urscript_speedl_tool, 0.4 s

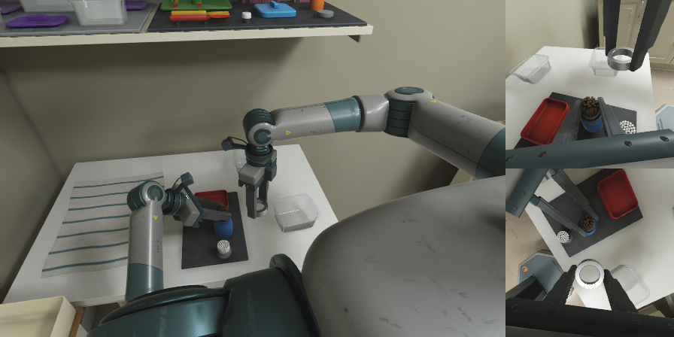R 19 599 567, 0 100 0, 47 0 88, 58. L -86 657 597, 64 64 42, 54 0 -84, 36. Camera 762, 1 63 78, 100 -1 0

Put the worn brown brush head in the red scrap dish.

speedl(in_tool([0.000, 0.000, 0.000, 0.00, 0.00, 0.00]), a=5) # right
rq_move(159) # right
speedl(in_tool([0.037, -0.091, -0.009, 0.36, 0.00, -0.31]), a=5) # left
rq_move(255) # left
